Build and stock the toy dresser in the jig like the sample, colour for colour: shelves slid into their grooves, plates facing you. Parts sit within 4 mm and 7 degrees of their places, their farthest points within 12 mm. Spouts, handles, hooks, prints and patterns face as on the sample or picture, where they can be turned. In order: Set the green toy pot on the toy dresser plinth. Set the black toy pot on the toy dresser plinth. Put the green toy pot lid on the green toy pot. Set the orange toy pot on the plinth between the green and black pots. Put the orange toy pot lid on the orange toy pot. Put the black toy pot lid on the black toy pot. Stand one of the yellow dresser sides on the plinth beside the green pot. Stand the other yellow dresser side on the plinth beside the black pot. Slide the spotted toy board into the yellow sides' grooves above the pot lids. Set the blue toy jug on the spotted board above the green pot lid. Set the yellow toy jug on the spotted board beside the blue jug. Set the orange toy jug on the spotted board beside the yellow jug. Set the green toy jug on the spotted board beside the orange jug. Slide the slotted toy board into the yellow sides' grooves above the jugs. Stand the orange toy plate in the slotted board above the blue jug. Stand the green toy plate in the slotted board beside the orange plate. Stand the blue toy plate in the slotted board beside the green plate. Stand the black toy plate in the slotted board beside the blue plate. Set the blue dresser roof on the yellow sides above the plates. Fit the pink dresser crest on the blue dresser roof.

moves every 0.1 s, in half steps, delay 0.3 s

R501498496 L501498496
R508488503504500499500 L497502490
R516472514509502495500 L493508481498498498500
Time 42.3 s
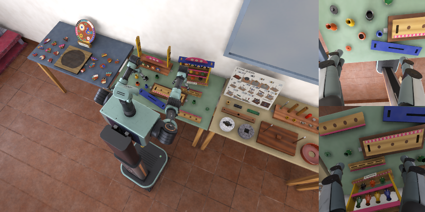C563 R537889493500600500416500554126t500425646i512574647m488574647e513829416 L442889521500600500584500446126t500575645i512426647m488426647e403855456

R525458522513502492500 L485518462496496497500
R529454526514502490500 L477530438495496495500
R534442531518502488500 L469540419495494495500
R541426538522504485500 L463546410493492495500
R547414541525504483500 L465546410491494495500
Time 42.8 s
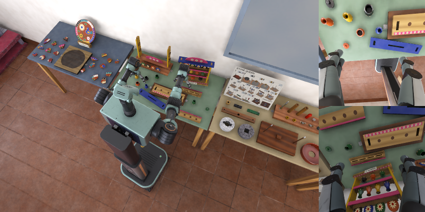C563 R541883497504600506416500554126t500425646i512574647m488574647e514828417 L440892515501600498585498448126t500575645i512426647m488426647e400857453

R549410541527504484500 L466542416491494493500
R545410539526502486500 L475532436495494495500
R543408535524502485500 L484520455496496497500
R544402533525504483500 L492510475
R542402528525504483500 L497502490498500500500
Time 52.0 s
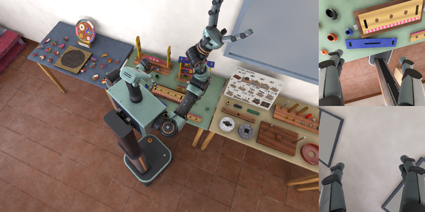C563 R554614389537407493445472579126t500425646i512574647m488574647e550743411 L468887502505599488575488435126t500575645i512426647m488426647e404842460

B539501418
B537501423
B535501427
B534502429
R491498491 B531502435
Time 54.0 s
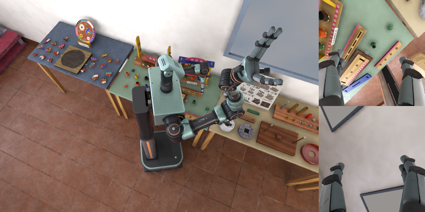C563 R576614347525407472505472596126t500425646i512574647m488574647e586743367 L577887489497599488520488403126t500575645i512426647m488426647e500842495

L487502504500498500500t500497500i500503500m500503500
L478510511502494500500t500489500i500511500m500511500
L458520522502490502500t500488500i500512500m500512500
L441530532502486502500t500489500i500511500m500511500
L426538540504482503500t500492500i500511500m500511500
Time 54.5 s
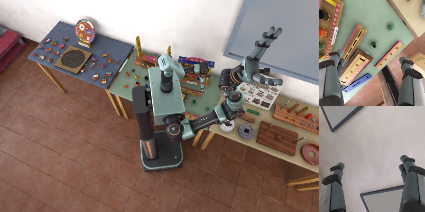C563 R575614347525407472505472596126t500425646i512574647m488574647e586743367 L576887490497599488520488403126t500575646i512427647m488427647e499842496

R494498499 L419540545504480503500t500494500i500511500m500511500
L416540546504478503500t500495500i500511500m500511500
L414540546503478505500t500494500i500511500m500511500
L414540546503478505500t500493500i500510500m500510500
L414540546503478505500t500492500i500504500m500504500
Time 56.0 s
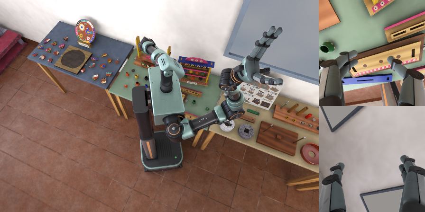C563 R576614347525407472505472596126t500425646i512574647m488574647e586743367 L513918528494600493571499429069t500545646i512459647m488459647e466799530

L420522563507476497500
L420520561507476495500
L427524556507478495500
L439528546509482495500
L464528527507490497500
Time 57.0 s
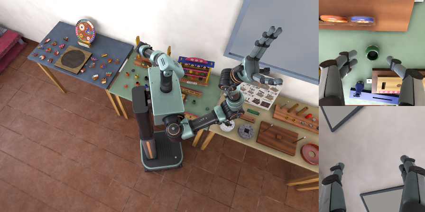C563 R575614347525407472505472596126t500425646i512574647m488574647e586743367 L482932554500600500590500456068t500543646i512458647m488458647e459803523

L498498498
hold
Lt500496500i500504500m500504500
L503504496t500495500i500505500m500505500
L507514497502502500500
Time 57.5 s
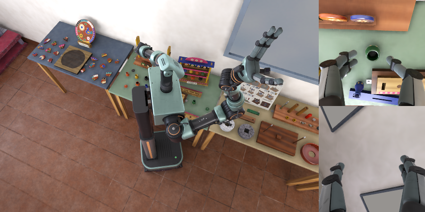C563 R576614347525407472505472596126t500425646i512574647m488574647e586743367 L482932554500600500590500457068t500543646i512458647m488458647e459804522

L505528497t500495500i500505500m500505500
L502536498500504500500t500495500i500505500m500505500
L500532498t500495500i500505500m500505500
L498520498t500495500i500505500m500505500
L498508498t500494500i500505500m500505500
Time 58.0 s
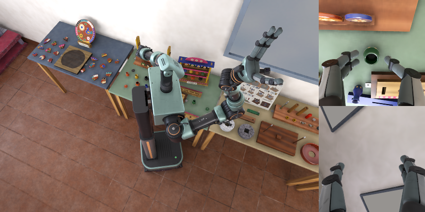C563 R576614347525407472505472596126t500425646i512574647m488574647e586743367 L483937554500600500590500456057t500537646i512463647m488463647e460809520

Lt500494500i500505500m500505500
L498498498t500494500i500505500m500505500
Lt500494500i500506500m500506500
Lt500494500i500506500m500506500
Lt500498499i500501499m500501499
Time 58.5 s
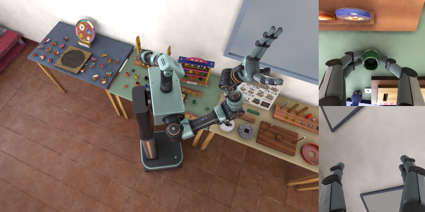C563 R576614347525407472505472596126t500425646i512574647m488574647e586743367 L483941554500600500589500455042t500529646i512470647m488470647e462815517

Lt500494498i500503499m500504499
L498496498t500490497i500507498m500507498
L498486500t500488496i500509498m500509498
L500476498500502500500
L504468484500508502500t500489497i500509498m500510498
L511466467500516502500i500510498
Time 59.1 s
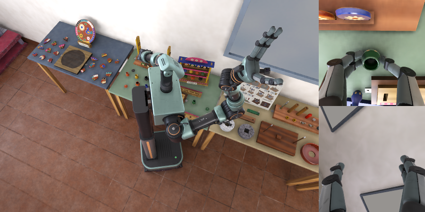C563 R576614347525407472505472596126t500425646i512574647m488574647e586743367 L483941554500600500589500455036t500526646i512473647m488473647e462815517

L518466446498530502500
L523466427497540504500
L524470415497544504500
L526476407498548502500
L522484402498550500500
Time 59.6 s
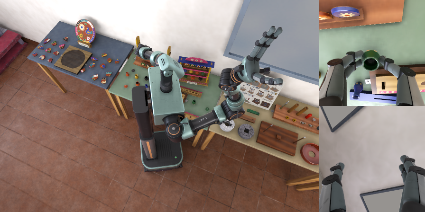C563 R576614347525407472505472596126t500425646i512574647m488574647e586743367 L485934548498600499582501443035t500525645i512473647m488473647e458805521

L518492406498548498500
L512500417499540496500
L506504432501532494500
L502510456501520494500
L499514476500510498500
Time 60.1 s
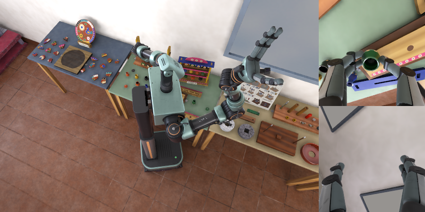C563 R576614347525407472505472596126t500425646i512574647m488574647e586743367 L492929524497600499551501414035t500526645i512474647m488474647e453802519

L499510492500504500500
L499504496
hold
hold
L498504498500496500500
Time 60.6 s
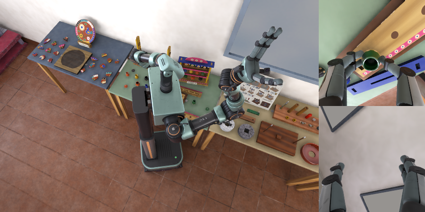C563 R575614347525407472505472596126t500425646i512574647m488574647e586743367 L493931514500600500536500407035t500526645i512474647m488474647e448808510

L500512498500492500500
L501516496
L499512496
L498506498
hold
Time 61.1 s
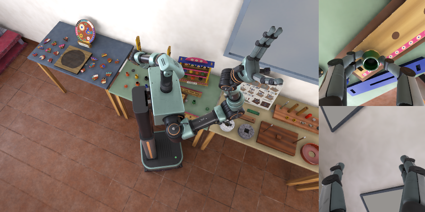C563 R576614347525407472505472596126t500425646i512574647m488574647e586743367 L493933513500600500538500407035t500526645i512474647m488474647e448809509

hold
L498500498t500491497i500507498m500507498
Lt500497499i500502499m500502499
L498500500t500501500i500499500m500499500
L498496500t500502500i500498500m500498500
L498484498t500503500i500497500m500497500
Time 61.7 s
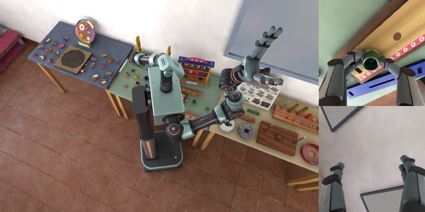C563 R576614347525407472505472596126t500425646i512574647m488574647e586743367 L493935513499600500538500408035t500526645i512474647m488473647e448812507

L498470498t500504500i500496500m500496500
L500458502498498502500t500512500i500488500m500488500
L497454508497492506500t500514500i500487500m500487500
L491458523494482511500
L484470540493470517500m500495500
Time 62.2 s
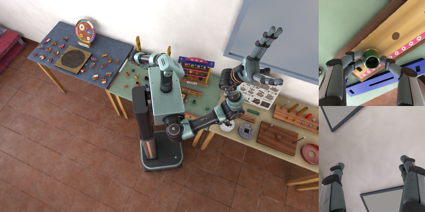C563 R576614347525407472505472596126t500425646i512574647m488574647e586743367 L493933513500600500538500408041t500529646i512471647m488471647e448809509

L471484558493460521500i500498500
L458492569493452521500
L445500573496446516500
L435508569501446510500
L428514566503446505500
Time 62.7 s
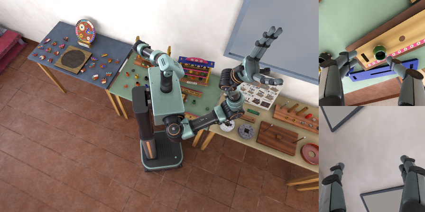C563 R576614347525407472505472596126t500425646i512574647m488574647e586743367 L491924519490599495553501415067t500543646i512458647m488458647e455797524

L424516562508444501500
L421518557513444496500
L424518550516448490500
L432518537518454486500
L446516523518464486500
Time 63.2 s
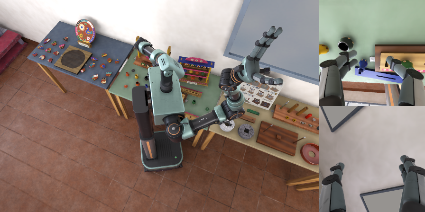C563 R576614347525407472505472596126t500425646i512574647m488574647e586743367 L472926540485598486589507456068t500543646i512458647m488458647e458796526

L460512512516474490500
L475508504511486494500
L488504500507494497500
L496500497502498500500
hold
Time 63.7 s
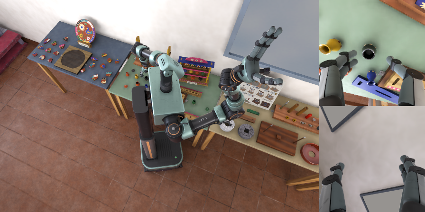C563 R575614347525407472505472596126t500425646i512574647m488574647e586743367 L457931550499600497600501493068t500543646i512458647m488458647e451800519

hold
hold
hold
hold
hold
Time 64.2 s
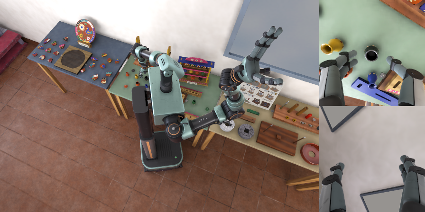C563 R576614347525407472505472596126t500425646i512574647m488574647e586743367 L455932550500600500600500496068t500543646i512458647m488458647e451801518

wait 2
L500506498500494500500t500495500i500505500m500505500
L502514498500488500500
L500528498500480498500t500495500i500505500m500505500
L500538498500476498500t500495500i500505500m500505500
L500534498500480500500t500495500i500505500m500505500
L498522498502490502500t500495500i500505500m500505500
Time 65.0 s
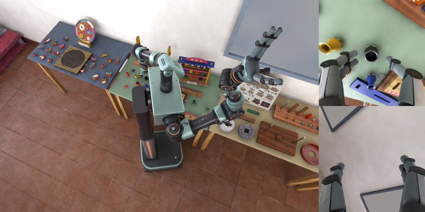C563 R576614347525407472505472596126t500425646i512574647m488574647e586743367 L456933550500600500600500500062t500540646i512461647m488461647e451803517

L498510498502496500500t500495500i500505500m500505500
Lt500495500i500505500m500505500
L498498498500500500500t500495500i500505500m500505500
L498498498t500495500i500505500m500506500
Lt500495500i500506500m500506500
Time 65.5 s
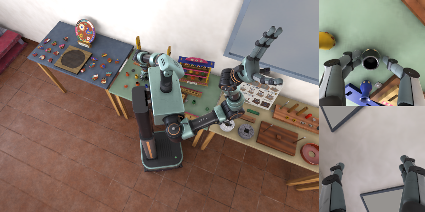C563 R576614347525407472505472596126t500425646i512574647m488574647e586743367 L456941550500600500599500514049t500533646i512467647m488467647e454812512

Lt500495500i500505500m500506500
Lt500499500i500501500m500501500
L498496498t500495499i500503499m500503499
L498486500t500491497i500507498m500506498
L502474500t500487496i500509497m500509497
